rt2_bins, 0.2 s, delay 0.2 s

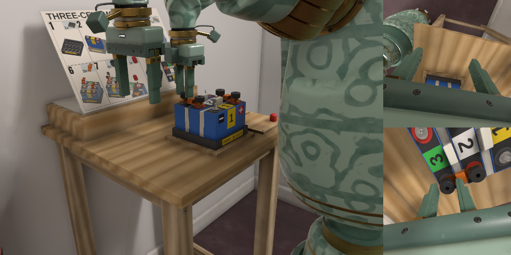R 432 47 131, 1 0 -100, -98 21 -1, 30. L 355 255 183, -1 0 -100, 100 0 -1, 80. Base. Camera -107 615 336, 63 -69 -36, -74 -67 -2

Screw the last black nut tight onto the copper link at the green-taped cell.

0 128 128 128 127 128 213 186 128 128 128 128 128 128 70 128 128 128
